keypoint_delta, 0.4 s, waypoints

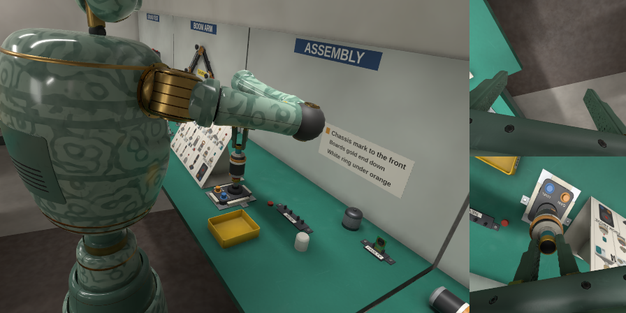R 46 412 940, 0 100 0, -94 0 34, 24. L -489 443 1256, -1 100 0, -99 -1 10, 110. Base. Camera 623, 3 44 90, 100 -8 0

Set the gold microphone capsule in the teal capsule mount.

R499501500519500492483501505 L500500500 B500500500
